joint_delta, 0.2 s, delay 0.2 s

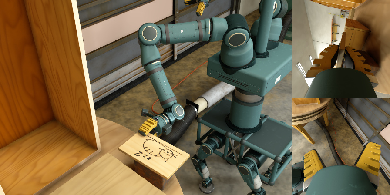R joints -2 22 -11 131 85 41 15, 489 -86 285, 38 78 -50, 92 -32 21, 87. L joints 41 71 -54 116 38 -83 131, 90 727 119, -6 99 8, 0 8 -100, 9. Torso joints 103. Camera -557 1348 923, 58 -58 -58, -73 -69 -4

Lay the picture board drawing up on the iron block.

L501504502498505498497494
